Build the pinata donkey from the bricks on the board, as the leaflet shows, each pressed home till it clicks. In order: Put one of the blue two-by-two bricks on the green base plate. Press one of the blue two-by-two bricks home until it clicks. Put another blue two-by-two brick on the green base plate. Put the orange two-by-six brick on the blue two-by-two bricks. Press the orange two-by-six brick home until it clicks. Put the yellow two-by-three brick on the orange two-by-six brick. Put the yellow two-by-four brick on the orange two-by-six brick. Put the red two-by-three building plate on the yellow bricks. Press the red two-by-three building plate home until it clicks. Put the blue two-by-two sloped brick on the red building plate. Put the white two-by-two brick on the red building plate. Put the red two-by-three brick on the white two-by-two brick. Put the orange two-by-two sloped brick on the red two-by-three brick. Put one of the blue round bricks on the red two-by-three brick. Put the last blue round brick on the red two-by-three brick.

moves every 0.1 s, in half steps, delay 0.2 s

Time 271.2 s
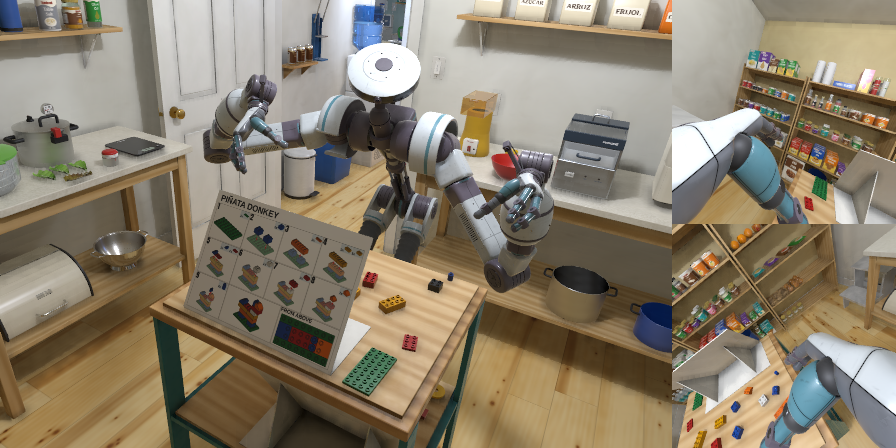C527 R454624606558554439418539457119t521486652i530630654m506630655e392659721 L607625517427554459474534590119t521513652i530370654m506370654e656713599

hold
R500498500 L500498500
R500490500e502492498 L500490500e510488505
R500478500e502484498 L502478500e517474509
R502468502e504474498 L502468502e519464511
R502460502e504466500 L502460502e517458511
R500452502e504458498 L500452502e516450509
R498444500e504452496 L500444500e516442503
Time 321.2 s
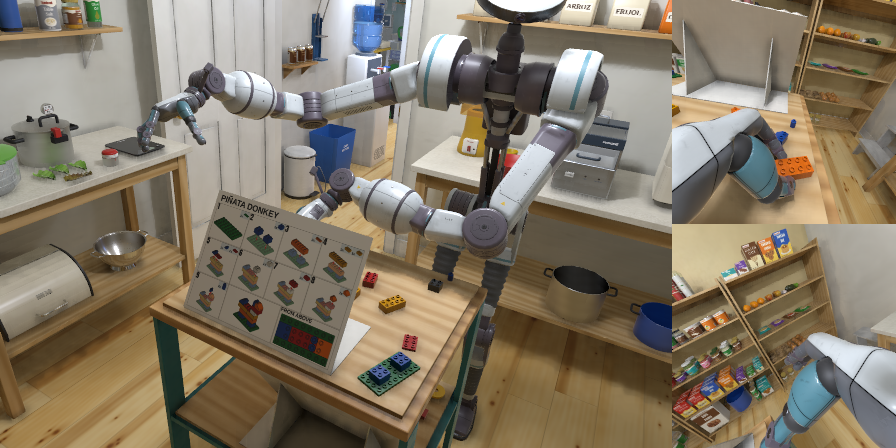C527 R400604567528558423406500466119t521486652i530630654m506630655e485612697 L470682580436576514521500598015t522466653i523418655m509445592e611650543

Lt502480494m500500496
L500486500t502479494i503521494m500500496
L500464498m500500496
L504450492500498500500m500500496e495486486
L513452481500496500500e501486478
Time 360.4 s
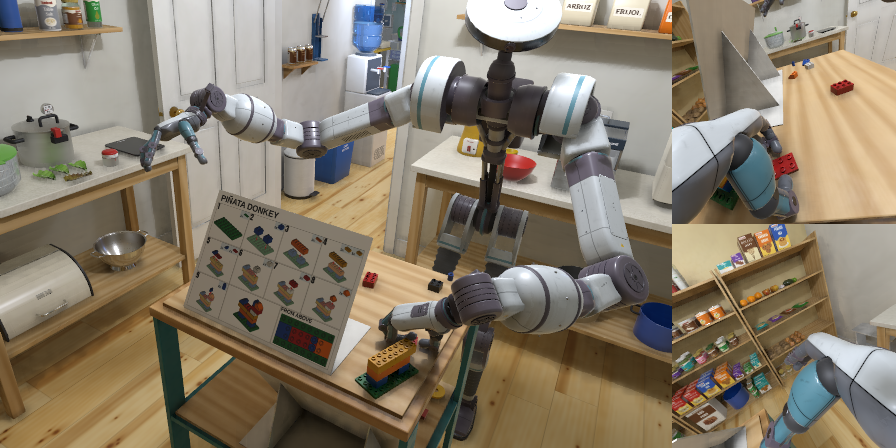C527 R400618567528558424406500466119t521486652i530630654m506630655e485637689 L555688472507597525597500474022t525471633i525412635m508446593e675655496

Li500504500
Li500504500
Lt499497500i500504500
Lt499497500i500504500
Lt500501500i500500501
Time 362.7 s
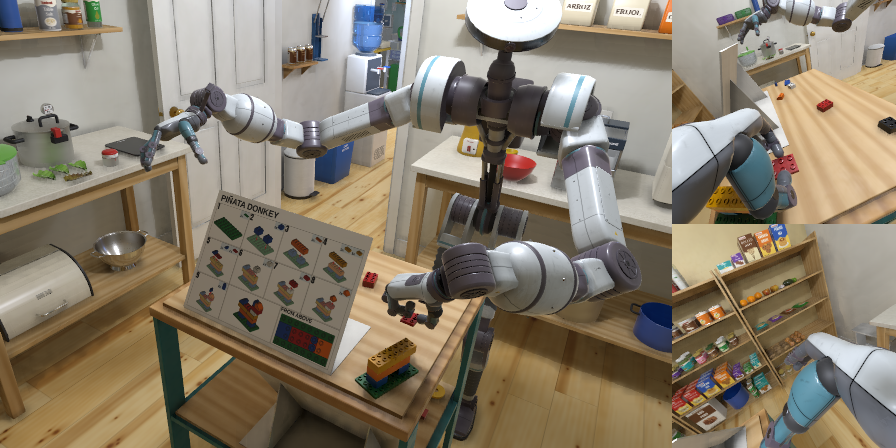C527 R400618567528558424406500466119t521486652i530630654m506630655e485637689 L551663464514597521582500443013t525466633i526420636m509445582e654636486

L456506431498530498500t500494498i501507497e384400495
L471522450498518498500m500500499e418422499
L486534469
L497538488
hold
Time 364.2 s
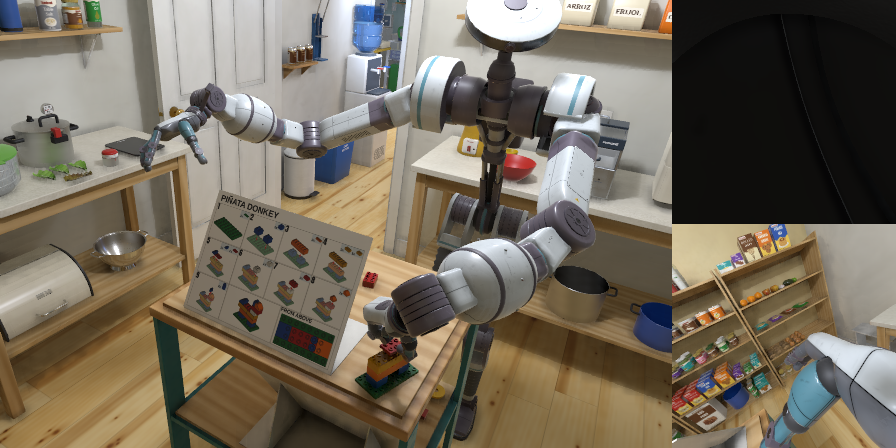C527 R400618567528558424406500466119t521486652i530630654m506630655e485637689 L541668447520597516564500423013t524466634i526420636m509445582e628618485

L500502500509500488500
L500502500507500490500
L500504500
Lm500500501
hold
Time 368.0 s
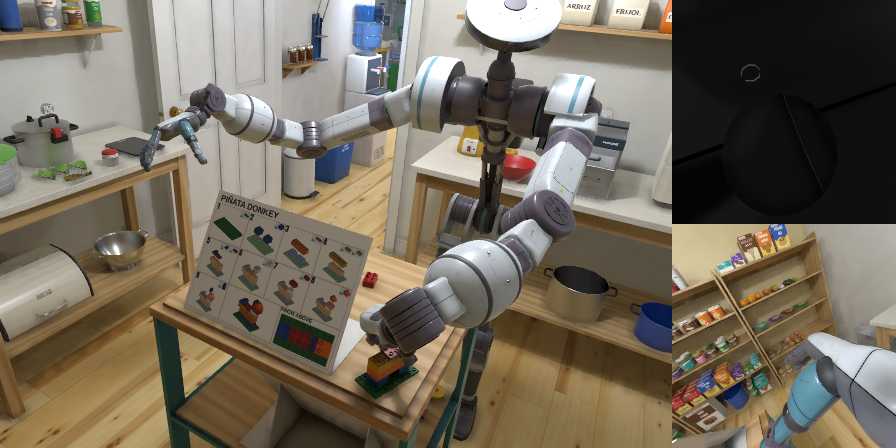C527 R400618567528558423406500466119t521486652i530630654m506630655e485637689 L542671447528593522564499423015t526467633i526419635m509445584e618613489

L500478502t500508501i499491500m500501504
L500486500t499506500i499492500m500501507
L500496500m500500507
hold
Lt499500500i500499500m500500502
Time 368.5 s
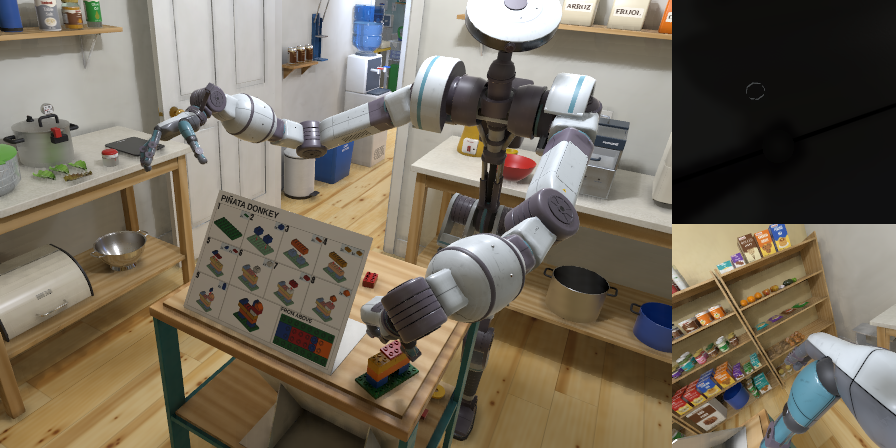C527 R400618567528558423406500466119t521486652i530630654m506630655e485637689 L542666447528593522564499423027t525475633i525410635m509446589e619612488

hold
Lm500500501
hold
L500502500
hold
hold
L500502500
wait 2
L509502488
L519504477
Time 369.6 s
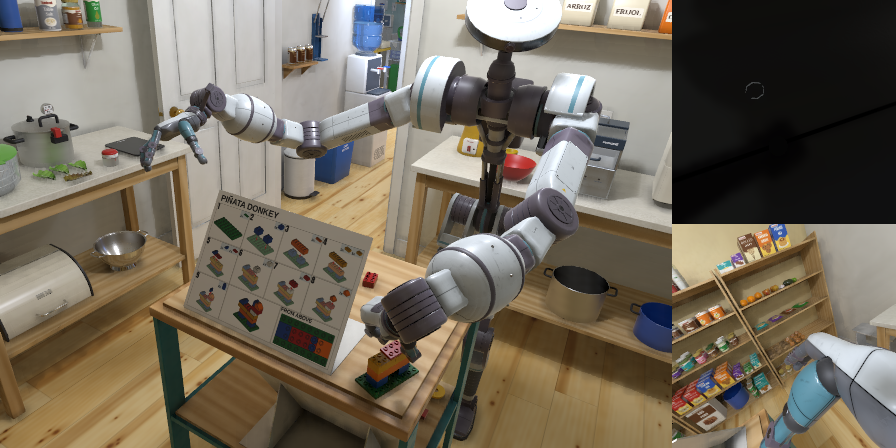C527 R400618567528558423406500466119t521486652i530630654m506630655e485637689 L542667447528593522564499423028t524475633i525409635m508446593e619612488

L526504471
L524504473
L515502483
hold
hold
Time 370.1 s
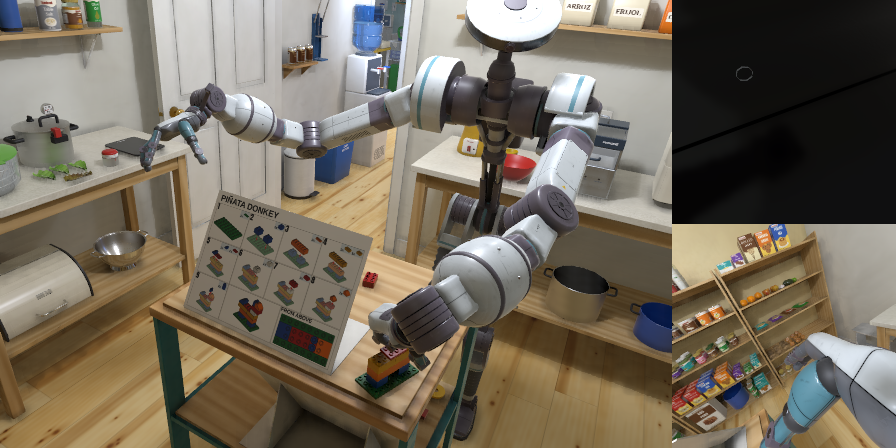C527 R400618567528558424406500466119t521486652i530630654m506630655e485637689 L546668442528593523564499423028t524475633i525409635m508446593e618609488

hold
hold
L500502500
L500504500
L500508500
L500510500
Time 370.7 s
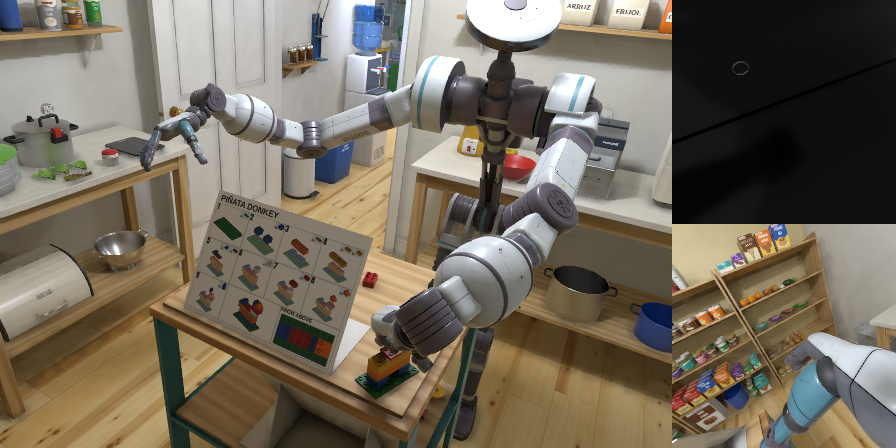C527 R400618567528558424406500466119t521486652i530630654m506630655e486637689 L547668442528593522564499423028t524475633i525409635m508446593e617609488

L500514500
L500518498
L500520498i499499502
L502522498
L502524498
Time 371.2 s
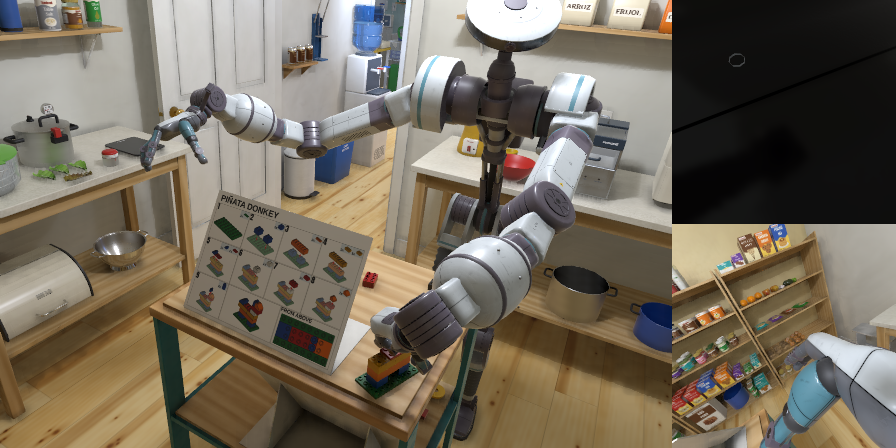C527 R400618567528558423406500466119t521486652i530630654m506630655e486637689 L546669442528593523564500423027t524475633i525409633m508446593e615608489

L502528496i499498503
L500502496500500498500
L502502496498500498500i498497504
Li498496504
L502506500
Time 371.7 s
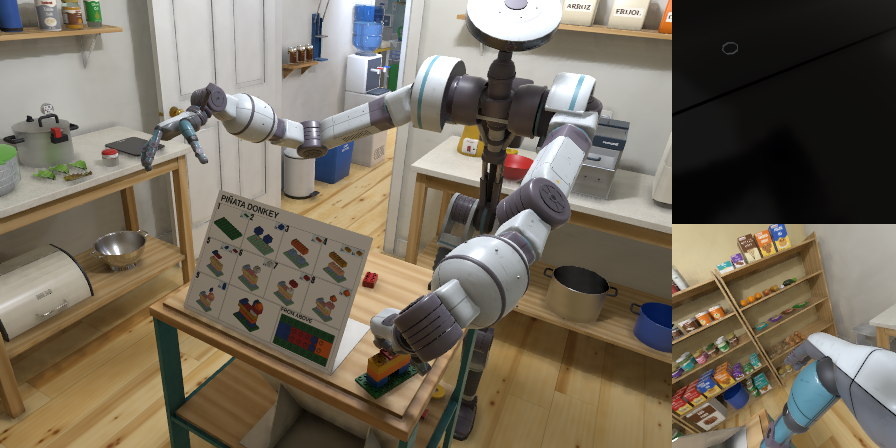C527 R400618567528558424406500466119t521486652i530630654m506630655e486638689 L546669442527593524564501423027t524475633i525410635m508446593e616609488

hold
hold
L502508498498500496500i499497501
hold
L502500500
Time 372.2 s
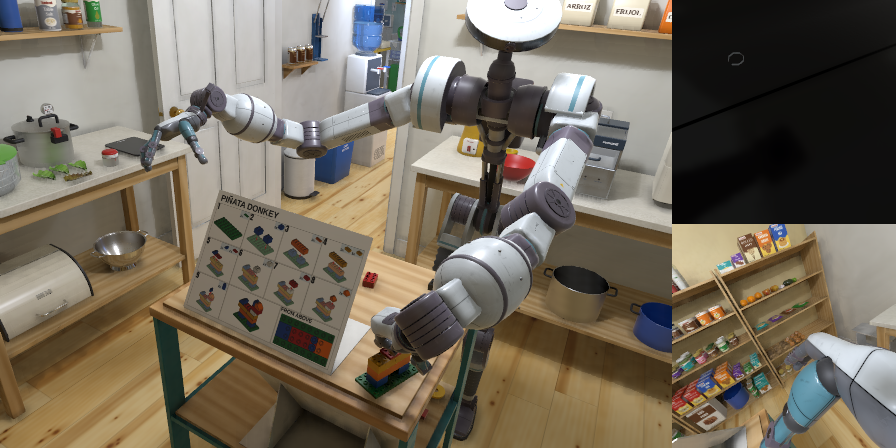C527 R400618567528558423406500466119t521486652i530630654m506630655e485637689 L546669442527594523564500423027t524475633i524409636m508446593e616609488

L500492500i499498500
L500482500
L500478500i500501499
L502486502i500502499
L500496502
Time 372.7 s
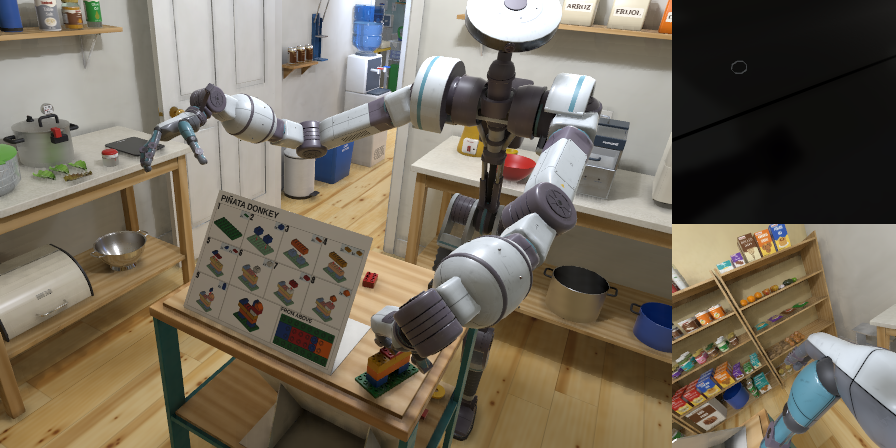C527 R400618567528558423406500466119t521486652i530630654m506630655e485637689 L546666441528593522564499423029t524475633i524406636m508446593e618609487

L500500500
hold
hold
hold
Le502488496
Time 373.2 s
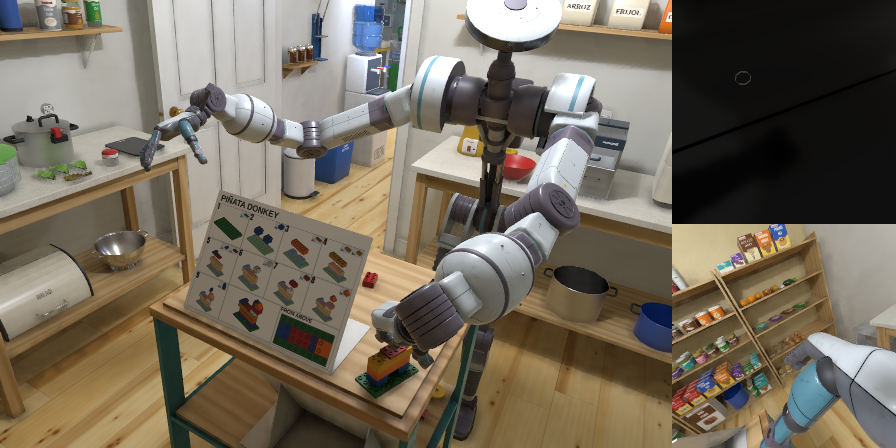C527 R400618567528558423406500466119t521486652i530630654m506630655e485637689 L547665441528593522564499423028t524475633i524408636m508446593e618609487

hold
Le506482492
hold
Le506482492
Le504480492
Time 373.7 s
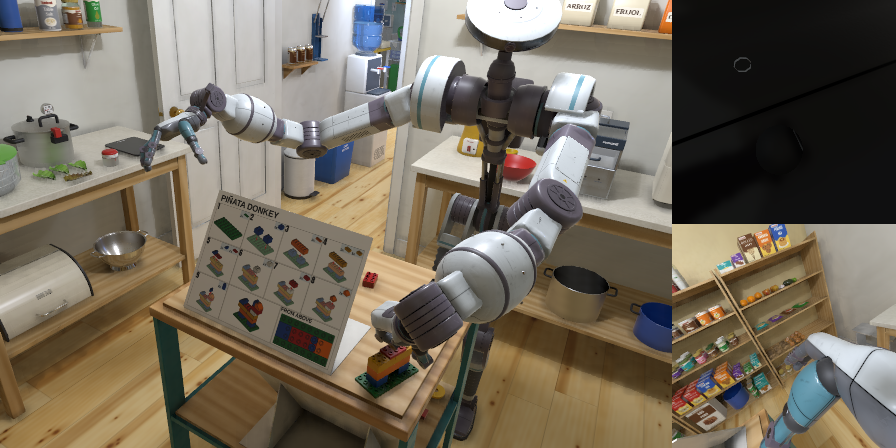C527 R400618567528558424406500466119t521486652i530630654m506630655e486637689 L546665442529593522564498423028t524475633i524408636m508446593e619606486

hold
Le502486496
hold
hold
R500502500 L500502500
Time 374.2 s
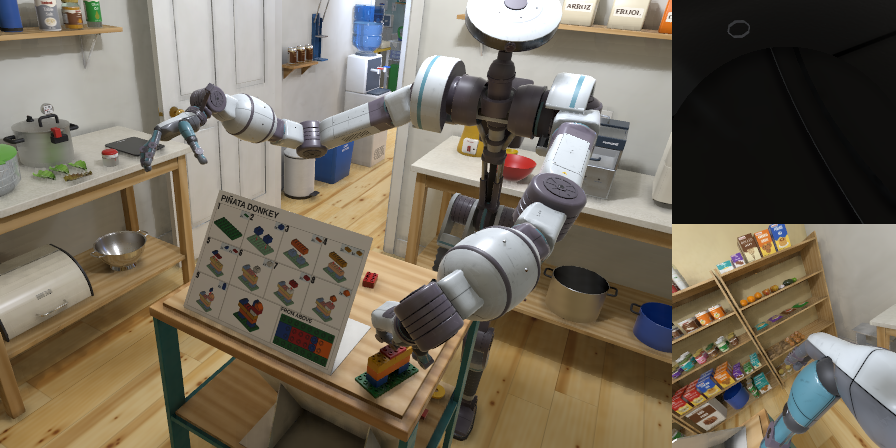C527 R400618567528558423406500466119t521486652i530630654m506630655e486637689 L546665441528593522564499423028t524475633i524408636m508446593e620602485

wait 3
Lt500501503i499498503
Lt500508512i498489513
Lt500522519i497475518
Lt498532516i498473513
Lt500528507i500480504
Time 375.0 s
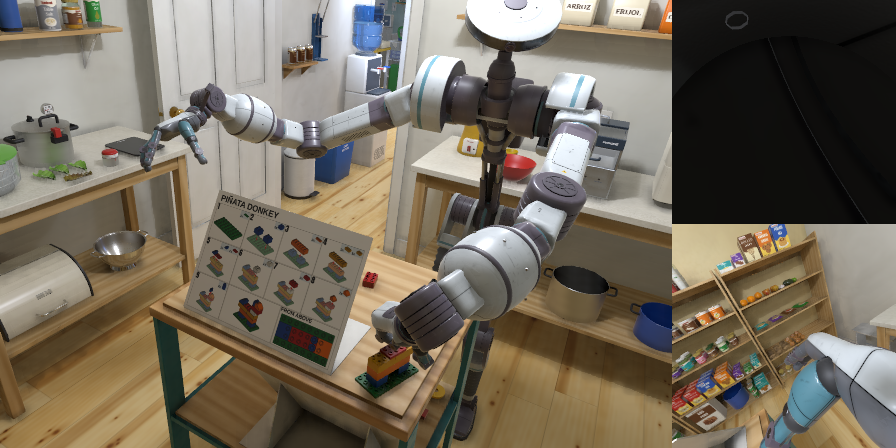C527 R400618567528558423406500466119t521486652i530630654m506630655e486637689 L546665441528593522564499423037t524480641i522399646m508446593e620602485

Lt498515500i501491500
Lt498507498i500494498
Li500497499
hold
hold
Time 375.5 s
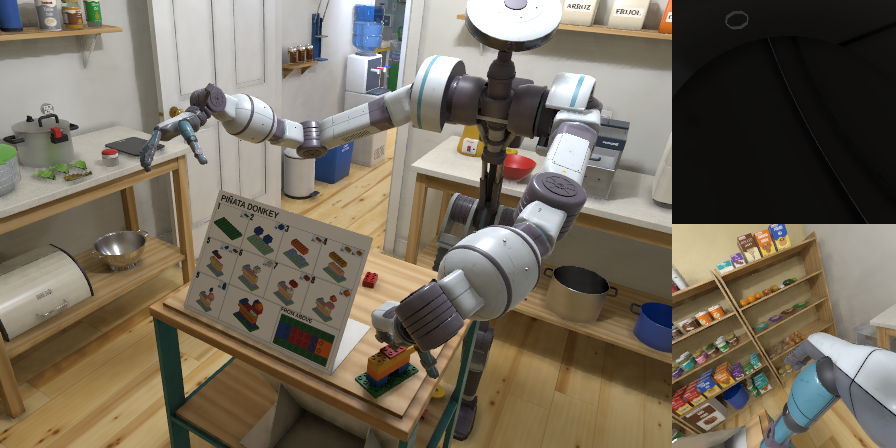C527 R400618567528558424406500466119t521486652i530630654m506630655e486637689 L546665441528593522564499423083t522513652i522374654m508446593e620602485

hold
L500472502t500492502i500503501
L500438504t500489502i500506502
L498398502502494500500t500487501i500509501
L498380504504488498500t500488500i500510501e529448478
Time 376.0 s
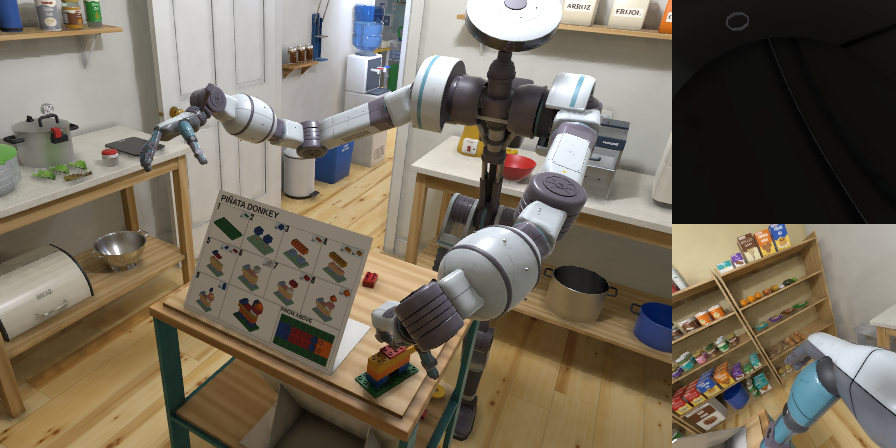C527 R399618567528558424406500466119t521486652i530630654m506630655e486637689 L546662442529593522564499423081t521510653i521372653m508446593e622600483

L496366504506482494500t500490500i500510500e525442481
L496360506508478492500t500490500i500510500e523440485
L494364508510474493500t500490500i500510500e523444489
L491362512510472495500t500489500i500510500
L480370527510472495500t500490500i500510500
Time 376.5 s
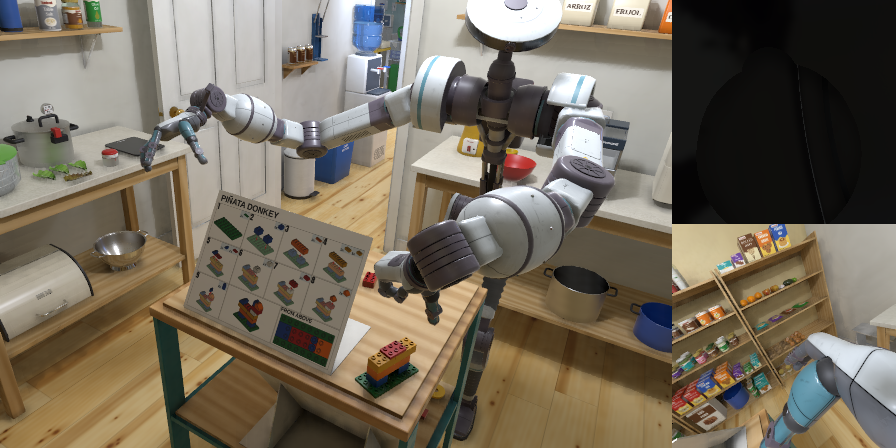C527 R400618567528558423406500466119t521486652i530630654m506630655e486638689 L545630443529591529573499432054t521492653i522389655m508446593e629586479

L469378544510474495500t500492500i500511500
L452396565510474495500t500494500m500500499e518468493
L439418585510474495500t500503500i500500499m500500501e518478493
L428446600510472495500t500501500i500501500m500500501e516496493
L424468608512472497500t500495499i500508499m500500499e514510495
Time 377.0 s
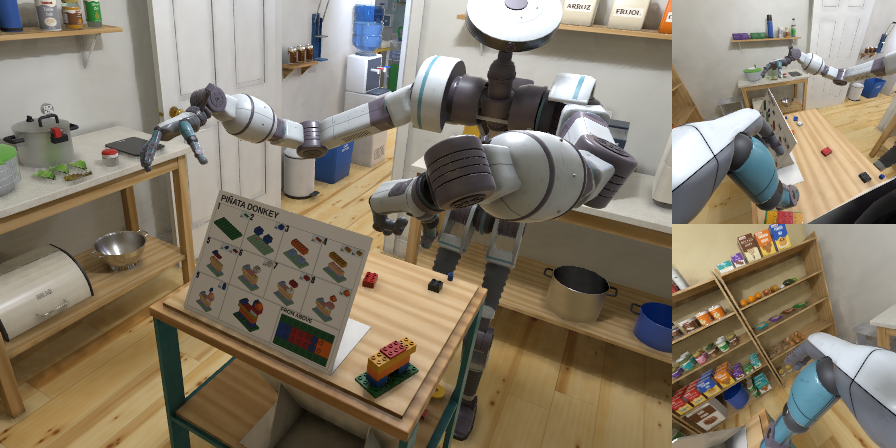C527 R400618567528558423406500466119t521486652i530630654m506630655e486638689 L538599454525587542587499451034t521479653i522404655m508446592e634576477

L421486610512472497500t501482497i502519497m500500496e510518497
L421492612512472499500t500499500i500501500m500500501e506520496
L421498614512472499500i499492501m500500502e502520498
L419500615512472501500e496514500
L419502615512472501500e490514503
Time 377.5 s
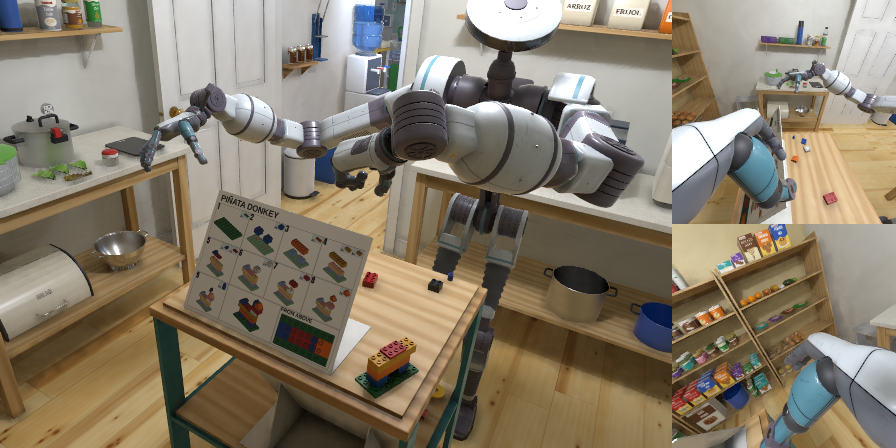C527 R400618567528558424406500466119t521486652i530630654m506630655e486638689 L518592482517582554596498472024t522473653i522412654m509446592e635579476

L421506616512472501500i500499500e486514505
L421508614512472501500t500501500e482510507
L421512614512472503500e477506509
L421516614512472503500e473504510
L421520614512472503500e469500512
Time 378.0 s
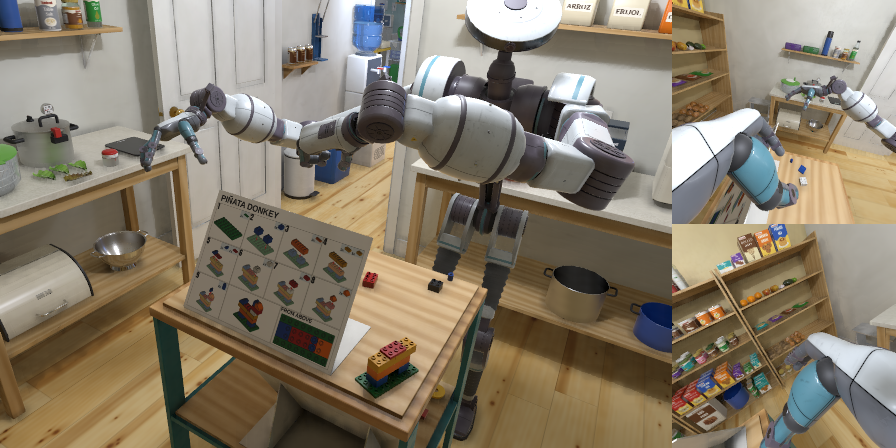C527 R400618567528558424406500466119t521486652i530630654m506630655e486637689 L498592511505576565600498495033t521479653i522405654m509446593e630580478

L423538612512472503500e465502514
L428556606510472505500e467504514
L439580591510472505500e473510512
L452604573510472505500e481518509
L467626552510472505500e490524505
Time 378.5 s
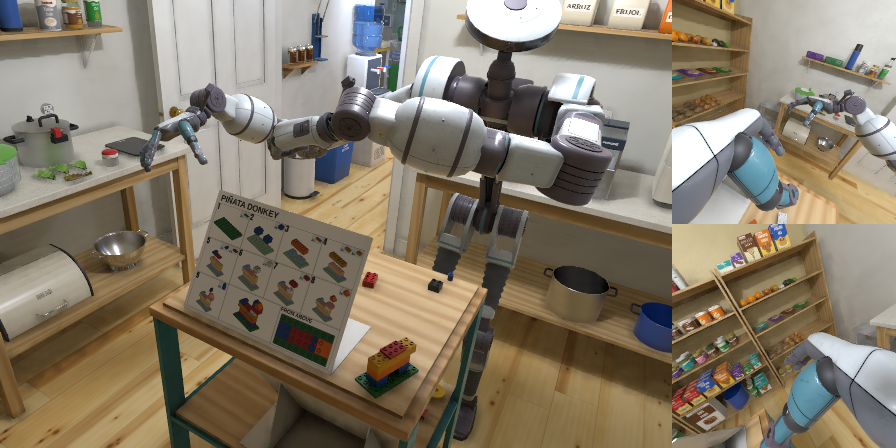C527 R400618567528558424406500466119t521486652i530630654m506630655e486637689 L478600539488570571598499518034t521479653i522405654m509446593e621580482

L480636535510472505500e498522502
L491636517510474505500e502524500
L499630510510476505500e504542500
L502624506508478506500e510586503
L502624508506478504500e513624511
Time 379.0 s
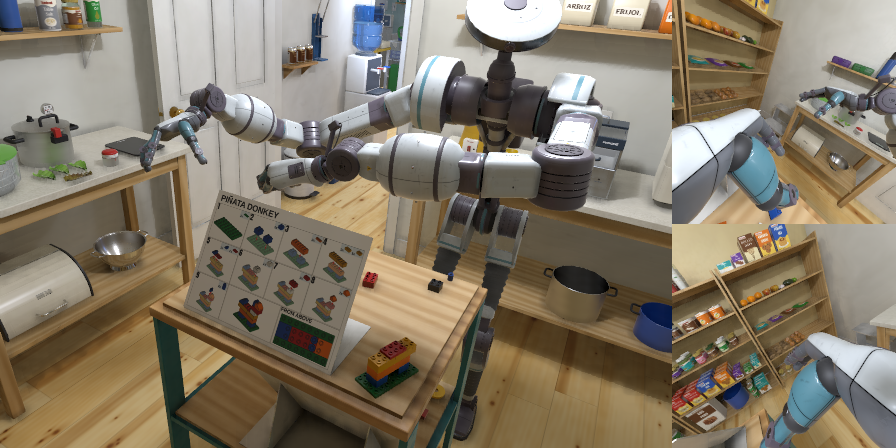C527 R400618567528558424406500466119t521486652i530630654m506630655e486637689 L471630549469562572592499540034t521479653i522405654m509446593e620587483

L500626508506480504500e517652521
L495624510504484504500e514650533
L493624512502490502500e508634539
L489596517e498596536
L491568516e494562528
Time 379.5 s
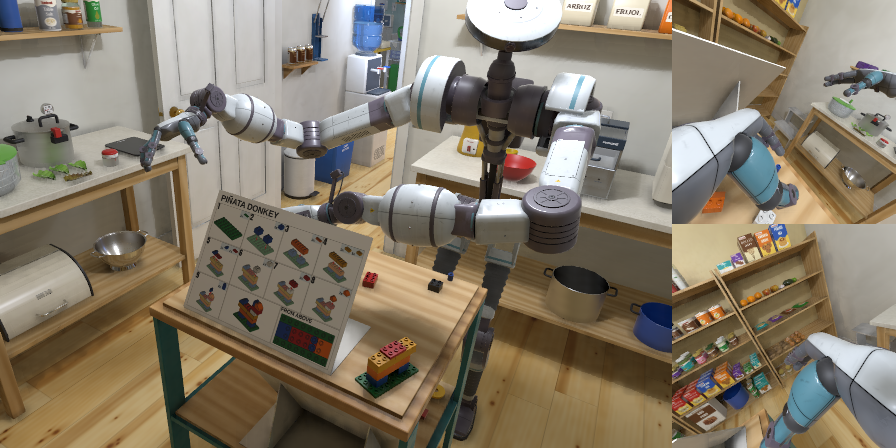C527 R400618567528558424406500466119t521486652i530630654m506630655e486637689 L470661551456557569584500554034t521479653i522405654m509446593e623619488

L493532510e497530516
Le500512506
hold
hold
hold
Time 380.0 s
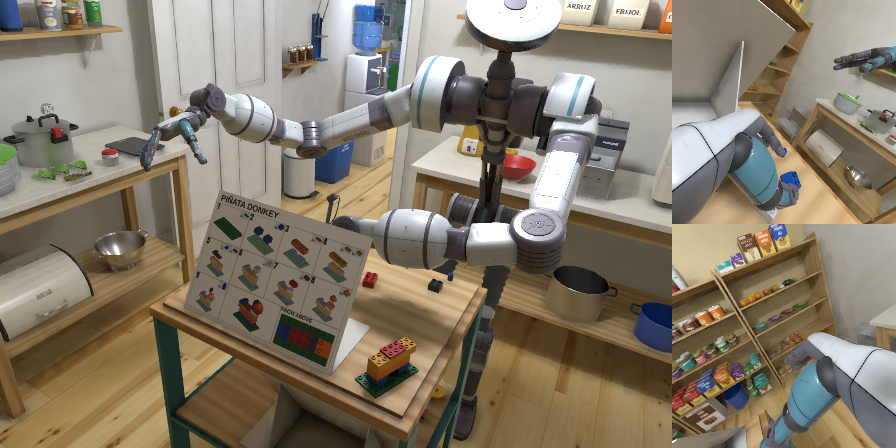C527 R400618567528558424406500466119t521486652i530630654m506630655e486638689 L468672553455557569584500555034t521479653i522405654m509446593e622627492

hold
L491502514
L483504525500498500500
L478510535
L480516531
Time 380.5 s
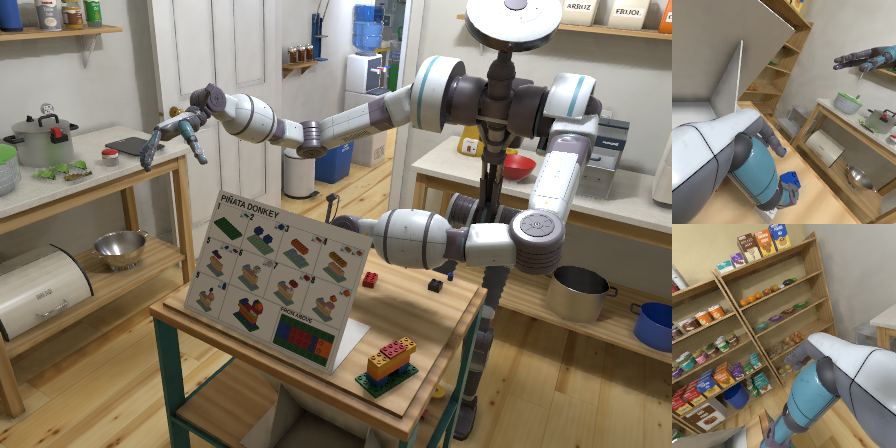C527 R400618567528558424406500466119t521486652i530630654m506630655e486637689 L466673555455557568584500555034t521479653i522405654m509446593e620628493

L485524523
L493532512
L498532504500500502500e497518512
L500526502
L500516502
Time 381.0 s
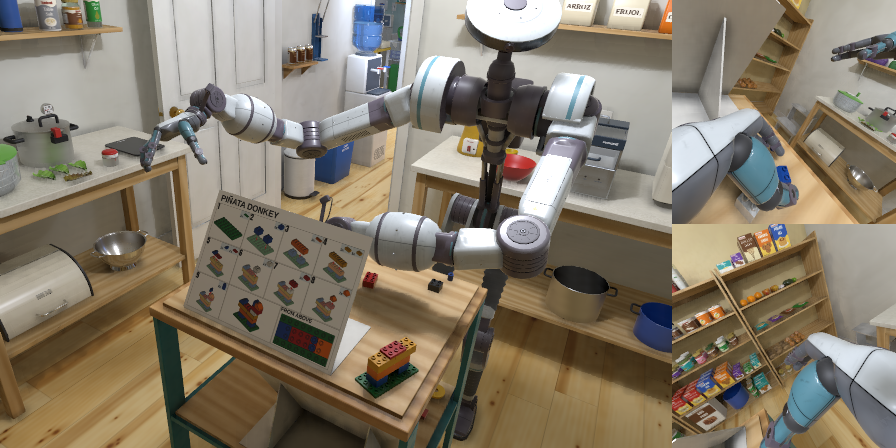C527 R400618567528558424406500466119t521486652i530630654m506630655e485637689 L463679560455557568583500555034t521479653i522405654m509446593e617635498

hold
hold
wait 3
L500504500t500498500i500501500
L500510500t500495500i500504500
Lt500495500
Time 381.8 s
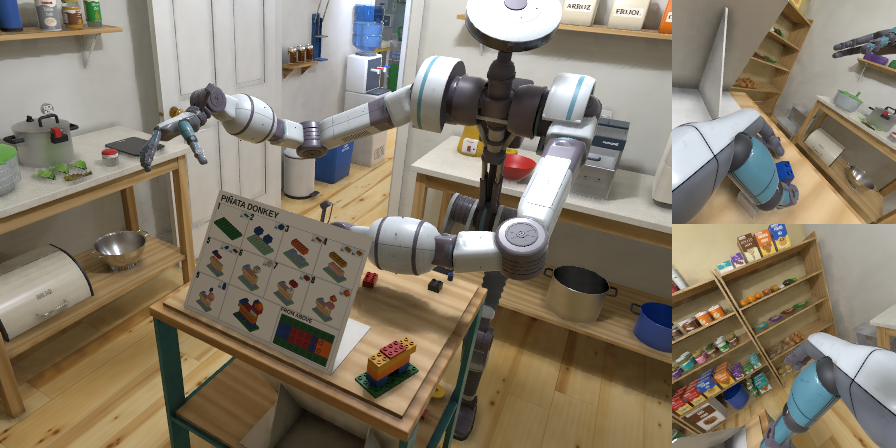C527 R400618567528558424406500466119t521486652i530630654m506630655e486637689 L463681560454557568583501555034t521479653i522405654m509446593e617636499

Lt500495500i500504500
Lt500496500i500504500
Lt500496500i501504500
Lt500496500i501504500
Lt500496500i501504500
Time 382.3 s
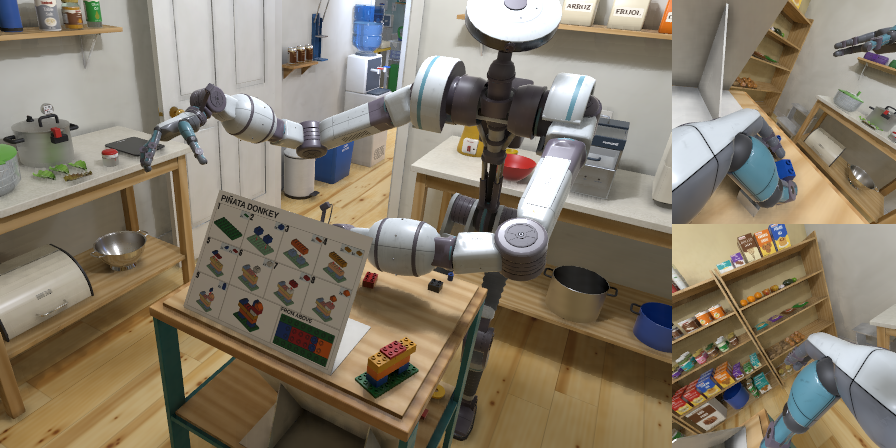C527 R400618567528558424406500466119t521486652i530630654m506630655e486637689 L463682560454557568583501555024t522473653i522410655m509446593e617636500

Lt500496500i500504500
Lt500496500i500504500
Lt500496500i500504500
Lt500496500i500504500
Lt500498500i500501500
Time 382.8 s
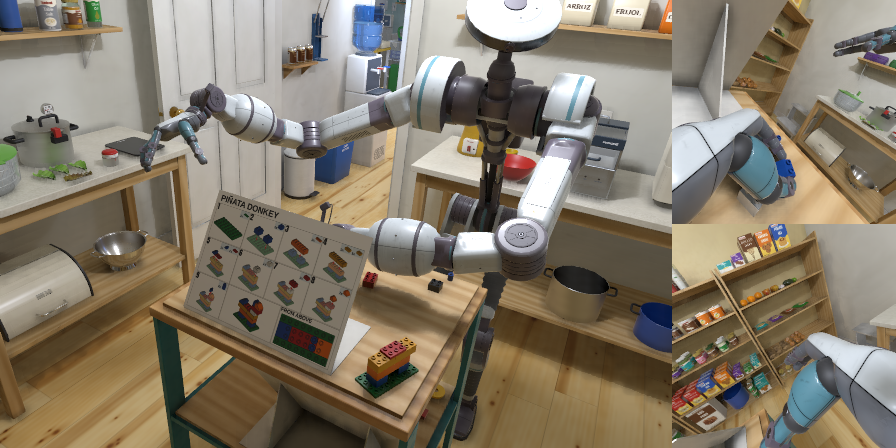C527 R400618567528558424406500466119t521486652i530630654m506630655e486637689 L463682560454557568583501555016t522467653i523416655m509446593e617636500

Lt500491498i501508498m500500497
Lt501484495i502516495m500501496
Lt502481494i503519494m500501496
Li503518495m500500496
Lt502481495i503519495m500500496
L500480498m500500496
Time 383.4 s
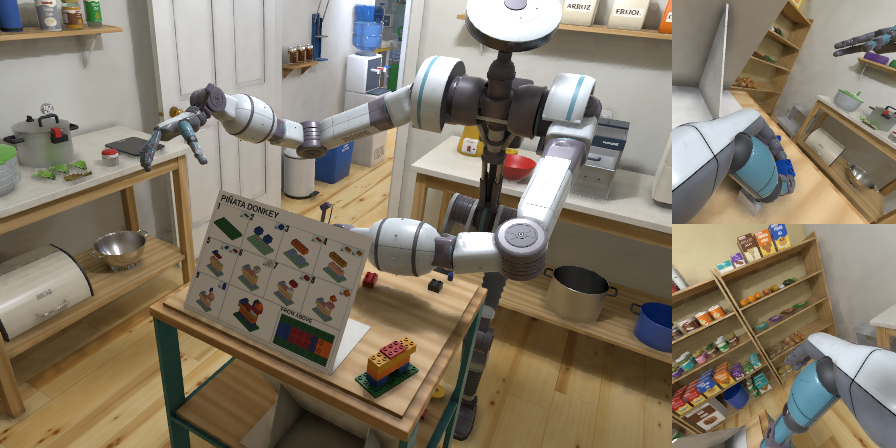C527 R400618567528558424406500466119t521486652i530630654m506630655e486637689 L463682560454557568583501555012t522464653i523418654m509447589e617636500

L502456496m500500496
L511444489500496500500
L525452479500492500500m500500496e531498482
L552464463500482500500e565534486
L577470446500470500500e597564494
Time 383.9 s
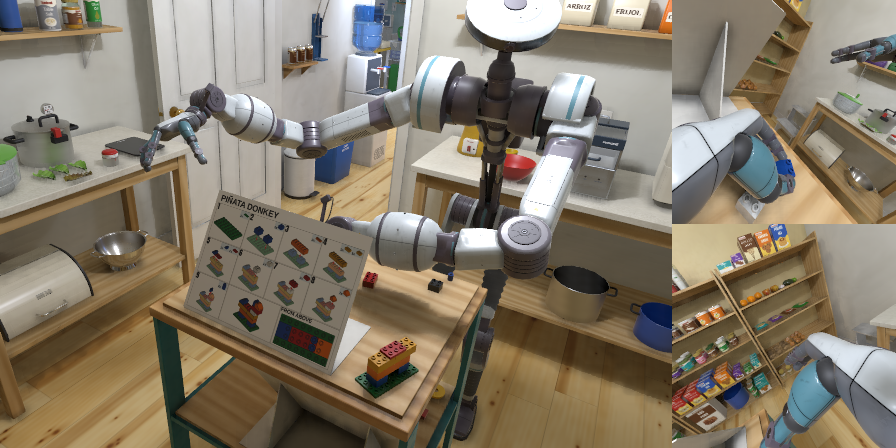C527 R399618567528558423406500466119t521486652i530630654m506630655e486638689 L465674559453557567582501557012t521464653i523419654m509446583e621635497

L598476434500458498500m500499498e616586505
L607472426500452500500e618582511
L611474426500450500500e611570515
L611476426500450500500e603558516
L609478424500450500500e591546517
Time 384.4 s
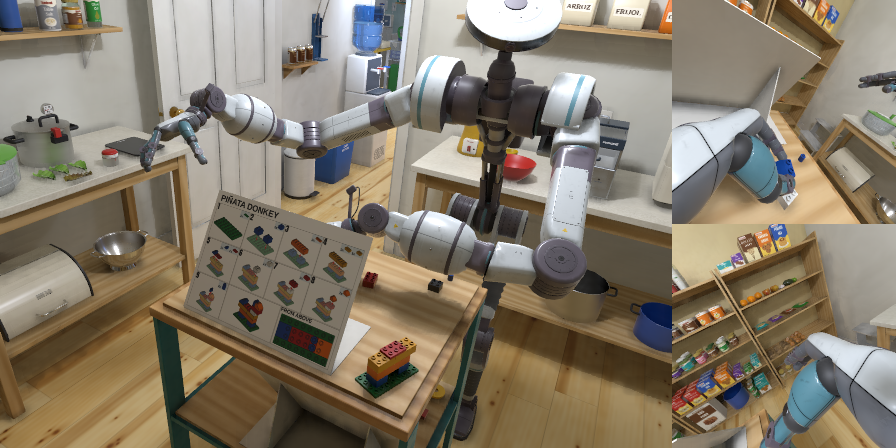C527 R400618567528558423406500466119t521486652i530630654m506630655e486638689 L486666542435558549560501580012t521464653i523419654m509445579e647652497

L605480420500450500500e583538517
L601482416500450500500e571528516
L595484409500450500500e559522514
L588488405500450498500e549516511
L582490401500448498500e537512510
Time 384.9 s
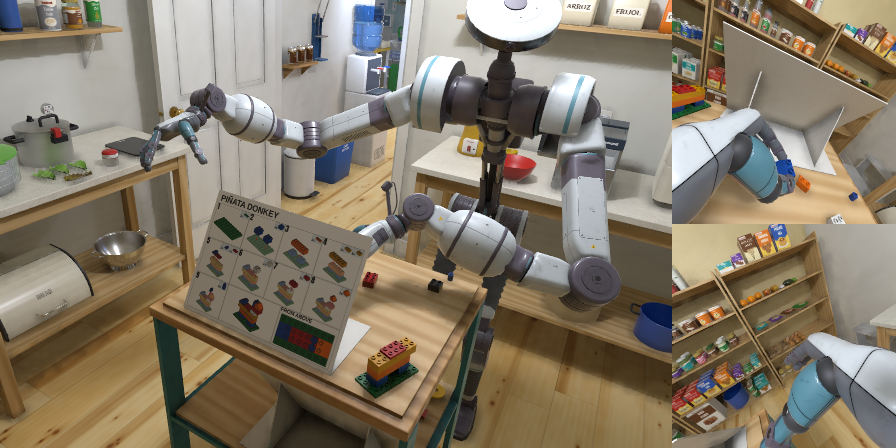C527 R400618567528558423406500466119t521486652i530630654m506630655e486638689 L512660521420557518522500598012t521464653i523419654m509445579e668660501

L574490394498448498500e528508508
L570494392498448498500e518506507
L565498388500448498500e510506505
L561496383500448500500e500502502
L557500383500448500500e492502500
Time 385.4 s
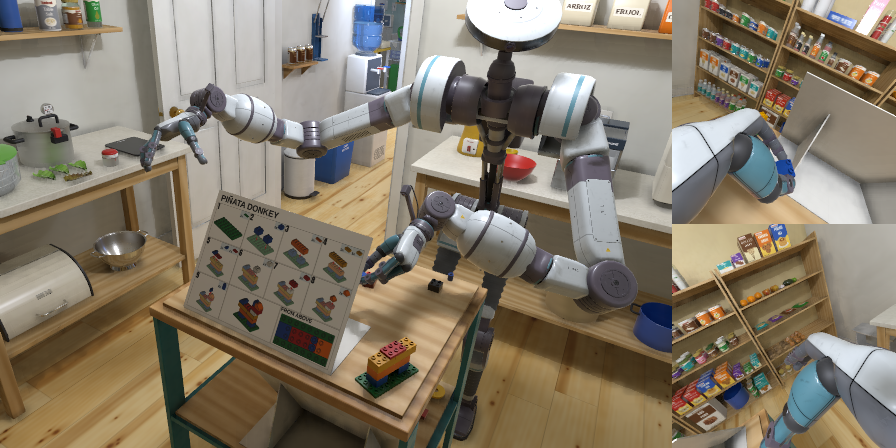C527 R400618567528558423406500466119t521486652i530630654m506630655e486637689 L532658493420557482478500598012t521464653i523419654m509445579e676662502

L555498383498448498500e486498497
L552498393498456498500e490494495
L548498405500466498500e498492494
L536508430500478498500e508494494
L525518453
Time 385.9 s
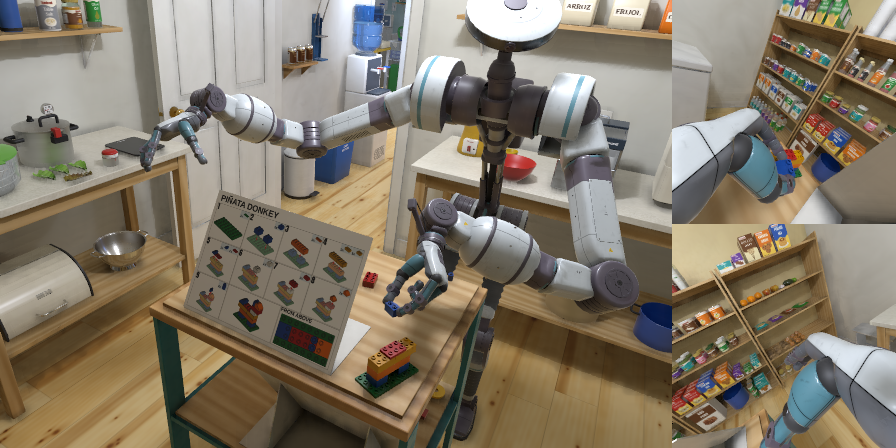C527 R399618567528558423406500466119t521486652i530630654m506630655e486637689 L548657464433557452442500581012t521464653i523419654m509445579e676661501

L509532477
L503542488500498500500
L496534498
hold
hold
